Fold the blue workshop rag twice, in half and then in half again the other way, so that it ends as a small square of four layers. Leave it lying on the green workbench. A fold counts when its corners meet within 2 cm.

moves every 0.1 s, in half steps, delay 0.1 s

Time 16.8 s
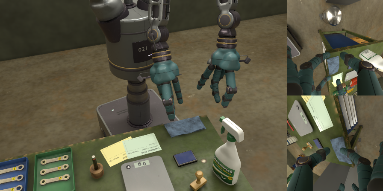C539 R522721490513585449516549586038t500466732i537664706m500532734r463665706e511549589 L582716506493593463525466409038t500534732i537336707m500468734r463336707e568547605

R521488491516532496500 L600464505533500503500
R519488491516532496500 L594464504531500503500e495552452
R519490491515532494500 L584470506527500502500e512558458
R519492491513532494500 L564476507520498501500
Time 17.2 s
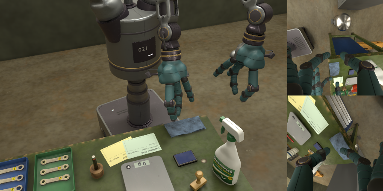C539 R527719488505590456537539584038t500465732i537664706m500532734r463664706e506547585 L601709508488598485526488404038t500534732i537336707m500468734r463336707e562553596

R519494491515532494500 L543484506514498500500
R519494493516532496500 L521490503506500499500
R517494491516532496500
R517496491515532494500
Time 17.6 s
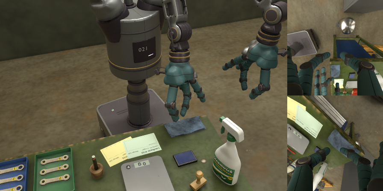C539 R531719487499594466558528577038t500465732i537664706m500532734r463664706e504548581 L609706509486599494527498404038t500534732i537336707m500468734r463336707e565560592

R517498491515532494500 L498496500
R517498491515532494500
R517500491513532494500e508536471
R517498491513532494500e507536469
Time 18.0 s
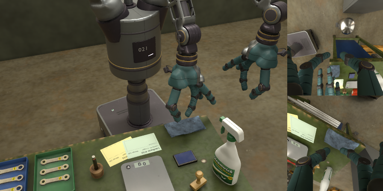C539 R534719485495597477575518563038t500465732i537664706m500532734r463664706e504552575 L609706509487599493527497404038t500534732i537336707m500468734r463336707e565560592

R517500491515532494500e505540465
R517498489515532494500e502540461
R515502492515532494500e500542460
R515502492513530494500
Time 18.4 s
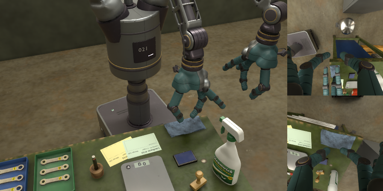C539 R538719484495599489589510545038t500465732i537664706m500532734r463664706e505558570 L609706509487599493527497404038t500534732i537336707m500468734r463336707e565560592

R513500492513528494500
R511498494510520497500
R506498497508514497500
R502498500
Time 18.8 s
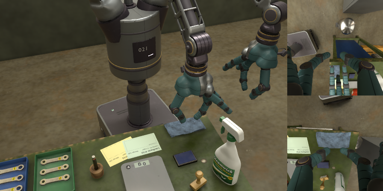C539 R541720483496600498596504529038t500465732i537664706m500532734r463664706e504564564 L609706508487599493527497404038t500534732i537336707m500468734r463336707e565560592

R498496498500502498500
hold
hold
hold
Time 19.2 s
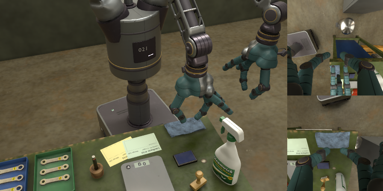C539 R542720482497600499596503527038t500465732i537664706m500532734r463664706e504565563 L609706509487599493527497404038t500534732i537336707m500468734r463336707e565560592

hold
hold
R498496500
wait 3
R497506507500502500500
R494518513500504500500
R491534522500504500500
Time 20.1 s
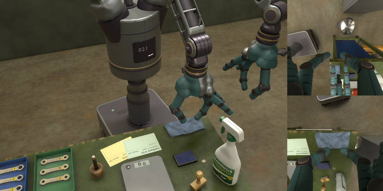C539 R542721483497600499597503526038t500465732i537664706m500532734r463664706e504565563 L609706509487599493527497404038t500534732i537336707m500468734r463336707e565560592

R490542526500504500500
R490544526500504500500
R493538521500504498500
R496526513
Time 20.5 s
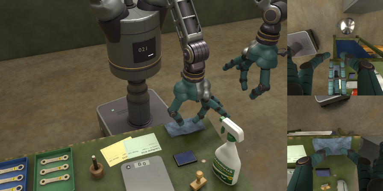C539 R540730487497600500597503523038t500465732i537664706m500532734r463664706e506567563 L609706509487599493527497404038t500534732i537336707m500468734r463336707e565560592

R497518507
R498514500
R498514500500500500500
R496510501e514522498
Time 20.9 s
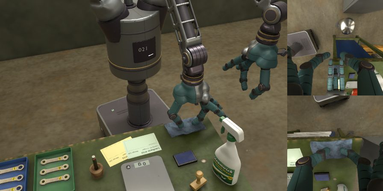C539 R540734488498600500597503522037t500465732i537664706m500531733r463664706e506569562 L609706509487599493527497404038t500534732i537336707m500468734r463336707e565560592

Re514520498
Rm500502502
Rm500502501
Rt500504499i500497503m500496500r500497503
Rt500512497i500493506m500485496r500492507
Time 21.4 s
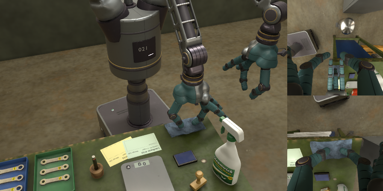C539 R540734488498600500597503522037t500465732i537664706m500530733r463664706e507570562 L609706509487599493527497404038t500534732i537336707m500468734r463336707e565560592

Rt500519493i500490508m500473490r500490508
Rt500522492i500490508m500471488r500490508
Rt500518494i500490508m500479491r500490508
Ri500490507m500485495r500490507
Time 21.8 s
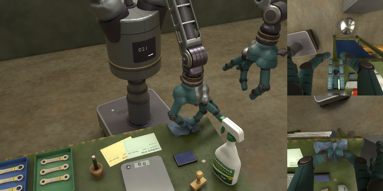C539 R540735488497600500597503522001t500480726i537654714m500509726r463654715e508571562 L609706508487599493527497404038t500534732i537336707m500468734r463336707e565560592

Rt500513496i500489507r500489507
Rt500514496i500489507m500483494r500491506
Rt500515495i500489506m500482493r500489506
R498500502t500516494i500489506r500491505
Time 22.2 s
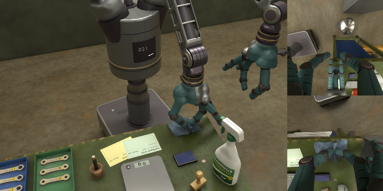C539 R540735488497600499597503522000t500481728i537639725m500509728r463640725e508570562 L609706509487599493527497404038t500534732i537336707m500468734r463336707e565560592

R498488502t500517494i500489506m500481492
R498474502i500490505r500494503
R498462502t500517493m500479491r500494503
R496462503t500518493r500495502
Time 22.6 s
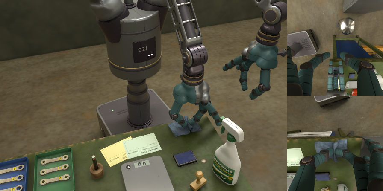C539 R540733488497600499597503522000t500481729i537627731m500510729r463632729e507569563 L610706508487599493527497404038t500534732i537336707m500468734r463336707e565560592

R498474502m500478490r500496501
Rr500497501
Rt500519492m500477489r500498501
hold
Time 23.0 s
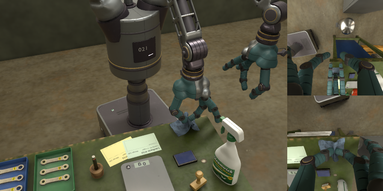C539 R540728488497600499597503522000t500482730i537624732m500510729r463626732e506566564 L609706509487599493527497404038t500534732i537336707m500468734r463336707e565560592

hold
Rm500476489
R498492502500500498500
R502486500501500492500
R506474497504498485500
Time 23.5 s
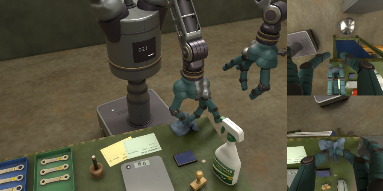C539 R540728488498600500597502522000t500482730i537624732m500510730r463625732e504565563 L609706509487599493527497404038t500534732i537336707m500468734r463336707e565560592

R509462493507498477500
R512450488507498469500
R515446490511498464500
R515444490510498462500t500520492
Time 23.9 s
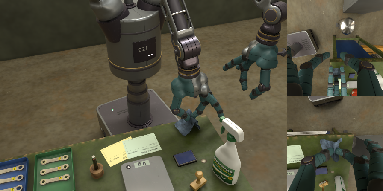C539 R544721487514599503596485524000t500482730i537624732m500510730r463625732e488558556 L609706509487599493527497404038t500534732i537336707m500468734r463336707e565560592

R517444489510498462500
R516446487510498460500t500520491m500475488e399506446
R512452488510498460500 L498496502
R502468488511498462500m500474488
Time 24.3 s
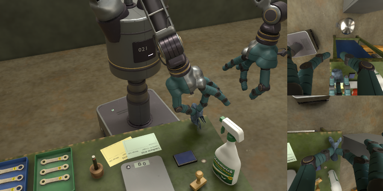C539 R548710485538592510589461524000t500483730i537624732m500511730r463625732e468556547 L609706508487599493527497404038t500534732i537336707m500468734r463336707e565560592

R484498486508500471500
R468526487507500477500
R462542490506500483500t500520491
R462544490504502487500
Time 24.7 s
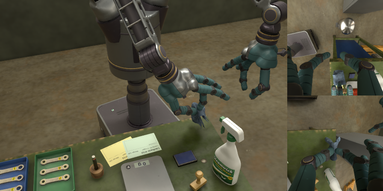C539 R546710483552584514581446523000t500483731i537624732m500511731r463625732e457561540 L609706509487599493527497404038t500534732i537336707m500468734r463336707e565560592

R462544491502502490500
R463542493502502490500
R460542492501500492500
R462538491501500492500
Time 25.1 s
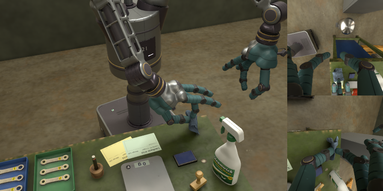C539 R539720480558579516577439521000t500483731i537624732m500511731r463625732e447570533 L609706508487599493527497404038t500534732i537336707m500468734r463336707e565560592

R465534493501500494500
R465528493501502496500e483536482
R467520493500502498500
R467516495
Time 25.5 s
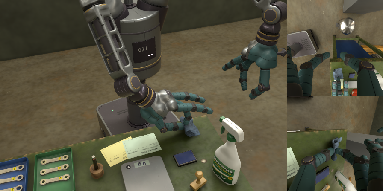C539 R531728478562577517574436520000t500483731i537624732m500511731r463625732e440577529 L609706508487599493527497404038t500534732i537336707m500468734r463336707e565560592

R473508496
R477506497
R488502498
R496498501
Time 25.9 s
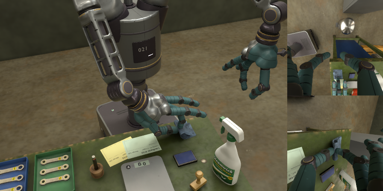C539 R526731477562576517574435520000t500483731i537624732m500511731r463625732e437579528 L609706508487599493527497404038t500534732i537336707m500468734r463336707e565560592

hold
hold
hold
hold
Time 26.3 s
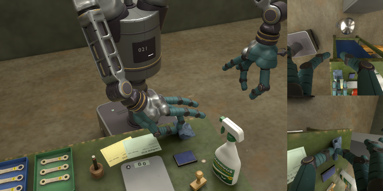C539 R525731477562576517574436520000t500483731i537624732m500511731r463625732e437579528 L609706508487599493527497404038t500534732i537336707m500468734r463336707e565560592

R501496504
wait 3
R503494504t500519491i500501499m500475488r500501499
R505494503t500511495i500514493m500486494r500513493
R507492505t500499500i500522488m500502501r500531482
R507492505t500492501i500529482m500512503r500529482
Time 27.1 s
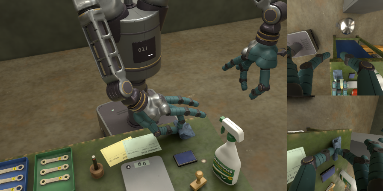C539 R526731477562576517574436520000t500483731i537628730m500511731r463628730e437579528 L609706508487599493527497404038t500534732i537336707m500468734r463336707e565560592

R505490505t500491502i500525483m500514504r500521485
R503490504t500494501i500517487m500509503r500513489
R492486499t500493500i500508493m500507501
R481480497t500497500m500502500
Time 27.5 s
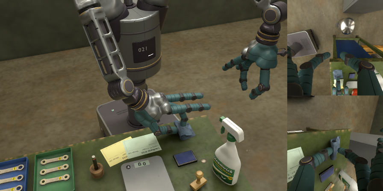C539 R527729477562577517574436520020t500475732i537662709m500523735r463660710e438578528 L609706508487599493527497404038t500534732i537336707m500468734r463336707e565560592

R475468496497500509500t500493500i500506495m500507500
R477458497496498517500t500489500m500511500
R494452501494498527500t500484500i500504496m500516500
R507458505491498534500t500482500m500517500
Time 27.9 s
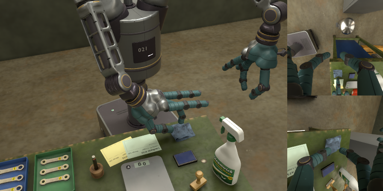C539 R522724476558580516577439521034t500468732i537664707m500530735r463664707e438572531 L609706508487599493527497404038t500534732i537336707m500468734r463336707e565560592

R519464507489498538500t500482500m500518500
R521468507489500538500t500481500m500518500e625458552
R525472506491500538500t500481500m500518500e631472553
R527476506491498538500t500483500m500515500e634486555
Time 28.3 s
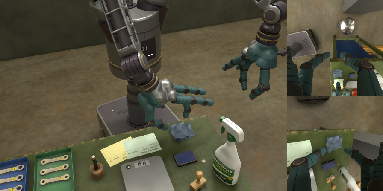C539 R523718476539591510588460524078t500446732i537664706m500552735r463664706e456559541 L609706508487599493527497404038t500534732i537336707m500468734r463336707e565560592

R529480506490498538500
R531484505490498538500
R529486508489498536500
R525486506491498532500 L498496502
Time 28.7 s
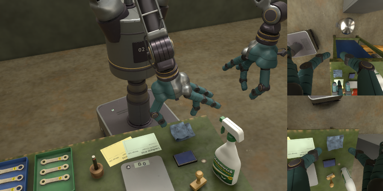C539 R528714477516599505595483525108t500430732i537664706m500567735r463664706e479556552 L609706509487599493527497404038t500534732i537336707m500468734r463336707e565560592

R519488503492500526500
R512492502494500517500
R507496503495498509500
R500496502
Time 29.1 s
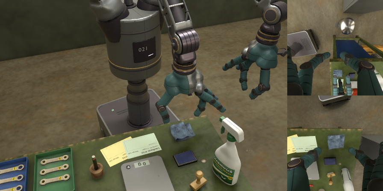C539 R532712477498600500597502526109t500430732i537664706m500567735r463664706e496559561 L609706509487599493527497404038t500534732i537336707m500468734r463336707e565560592

hold
R496496501500500500500
hold
hold
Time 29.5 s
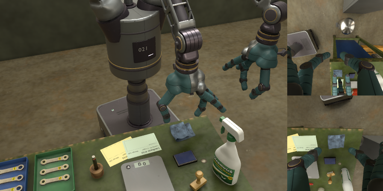C539 R532712478497600499596503527109t500430732i537664706m500567735r463664706e496559561 L609706509487599493527497404038t500534732i537336707m500468734r463336707e565560592

hold
R498496502 L498496502
R496496503
hold
R496496501
hold
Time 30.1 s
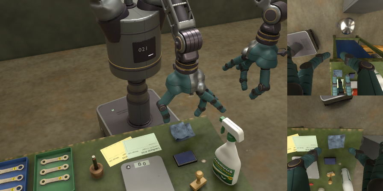C539 R532712478497600499596503527109t500430732i537664706m500567735r463664706e496559561 L609706509487599493527497404038t500534732i537336707m500468734r463336707e565560592

hold
hold
R484496498500498500500 L483498494t500495500m500505500
R465496493500494500500 L466500489
R435494486500490500500 L440504479t500495500m500505500
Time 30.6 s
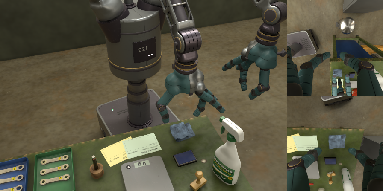C539 R530712477497600499596503527109t500430732i537664706m500567735r463664706e496559561 L608706508487599493526497404033t500532732i537336707m500471735r463336707e564560592

R414492479500486498500e456492474 L423508469t500495499i500502502m500507498r500502502
R401488474500484498500 L405510462t500498500i500499500m500501500r500500499
R395490473500484500500 L401510462r500500499
R393488474500484500500 L399510463r500499499
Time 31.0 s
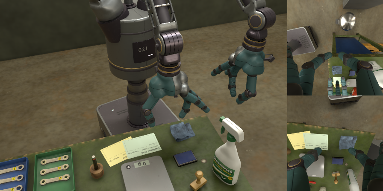C539 R513711472497600499593503538109t500430732i537664706m500567735r463664706e487555558 L592709501487599493527497404024t500528732i537336707m500476734r463337708e557560588

R393490474500484500500 L401510460
R395490473500484500500e441498472 L401510460
R395490475500484500500e446502474 L401510460e439526469
R401490476500484502500 L403512462e431530468
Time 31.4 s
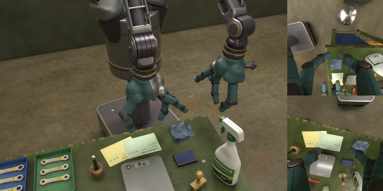C539 R489710466498600499586502550109t500430732i537664706m500567735r463664706e469551552 L569712492487599494527497404025t500528732i537336707m500474734r463336707e541563582

R410490477500486502500 L401510462e430532468
R431492484500490502500 L406512464e425536471
R454492489498494502500 L410514465e429538474
R479494497 L415518472e438538477
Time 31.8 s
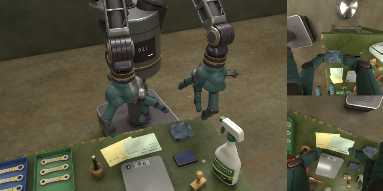C539 R473709462498600499582502558109t500430732i537664706m500567735r463664706e460550549 L549715483487599494527498404025t500528732i537336707m500474734r463336707e526568577

L424518477e438538479
R505496505500500502500 L431522482498500500500e445538482
R503496504 L435524483
R500496502500500500500 L439524485
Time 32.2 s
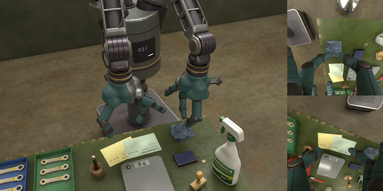C539 R472709462498600499582503558109t500430732i537664706m500567735r463664706e460550549 L536720479488599494527497404026t500528732i537336707m500474734r463336707e516573574

L441524487e461538486
L454524491e457542486
L465526495
L490524501
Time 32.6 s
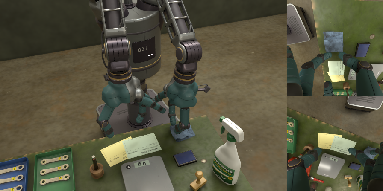C539 R472709461498600499582503558109t500430732i537664706m500567735r463664706e460550549 L524725476488599494527497404026t500528732i537336707m500474734r463336707e507579572

L507520503
L517516506
L517516508
L517508508
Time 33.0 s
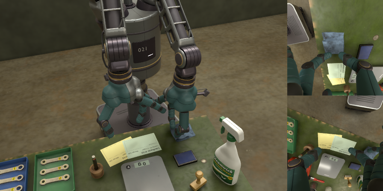C539 R472709461498600499582503558109t500430732i537664706m500567735r463664706e460550549 L525730476488599494527497404026t500528732i537336707m500474734r463336707e506582571

L520502509
L522496509
L520496509
L513496506
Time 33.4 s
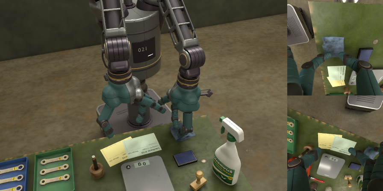C539 R472709461498600499582503558109t500430732i537664706m500567735r463664706e460550549 L529732477487599493527497404026t500528732i537336707m500474734r463336707e509582571

hold
hold
hold
hold
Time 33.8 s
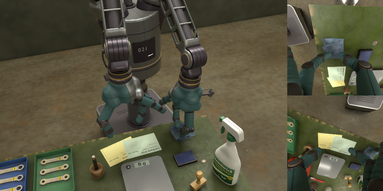C539 R472709461498600499582503558109t500430732i537664706m500567735r463664706e460550549 L530732477487599493527497404026t500528732i537336707m500474734r463336707e510582571

hold
R505494503 L503496504
L505496503
hold
R501496504
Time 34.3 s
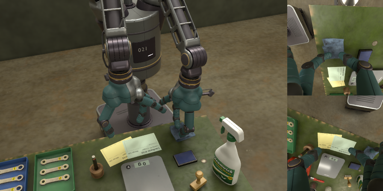C539 R473709461498600499582503558109t500430732i537664706m500567735r463664706e460550549 L530732477487599493527497404026t500528732i537336707m500474734r463336707e510582571

hold
L498494502
L494484501504500501500
L488474500509502503500
L475476494
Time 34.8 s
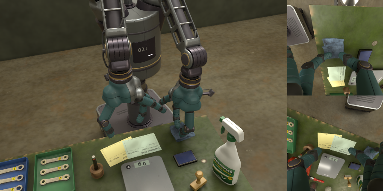C539 R473709462498600499582503558109t500430732i537664706m500567735r463664706e460550549 L530731477487599494527498404026t500528732i537336707m500474734r463336707e510582571

L462486491
L463498493502500500500
L477506497
L498512502
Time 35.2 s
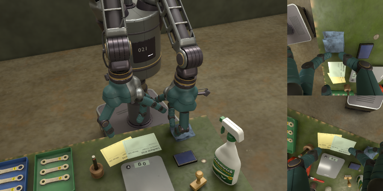C539 R473709462498600499582503558109t500430732i537664706m500567735r463664706e460550549 L524728476486599498526502404026t500528732i537336707m500474734r463336707e507584570

L511514504
L515512508
L515508508
L517504508
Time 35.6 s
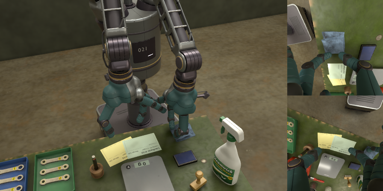C539 R473709462498600499582503558109t500430732i537664706m500567735r463664706e460550549 L524731476486599499526502403026t500528732i537336707m500474734r463336707e508587569

L519502507
L519500507
L517498508
L511498506
